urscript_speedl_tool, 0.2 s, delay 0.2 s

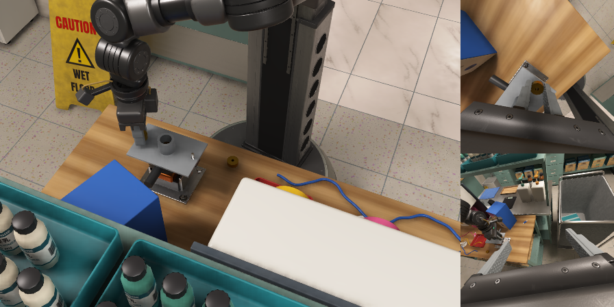R -453 545 982, -11 58 -81, -99 1 14, 110. L -188 847 710, 1 100 -1, -3 1 100, 23. Camera 972, -1 79 61, 100 1 0

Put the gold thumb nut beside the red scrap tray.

speedl(in_tool([0.000, 0.000, 0.000, 0.00, 0.00, 0.00]), a=5) # right
rq_move(0) # right
speedl(in_tool([0.001, -0.002, 0.000, 0.00, 0.00, -2.17]), a=5) # left
rq_move(215) # left
